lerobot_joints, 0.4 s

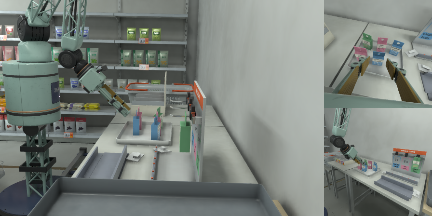R joints 48 55 142 138 57 -16, 576 -320 124, 70 6 -71, 8 -100 0, 68. Torso joints 222. Base. Camera 779 -1722 458, -2 97 -22, 100 2 2
{"j1.pos": 47.9, "j2.pos": 55.0, "j3.pos": 142.5, "j4.pos": 137.7, "j5.pos": 56.9, "j6.pos": -16.3, "grip.pos": 38, "t1.pos": 221.8, "forward.pos": 0.0, "left.pos": 0.0, "turn_left.pos": 0.0}

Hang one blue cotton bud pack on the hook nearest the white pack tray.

{"j1.pos": 45.8, "j2.pos": 58.0, "j3.pos": 139.6, "j4.pos": 139.3, "j5.pos": 57.3, "j6.pos": -15.8, "grip.pos": 38, "t1.pos": 221.8, "forward.pos": 0.0, "left.pos": 0.0, "turn_left.pos": 0.0}
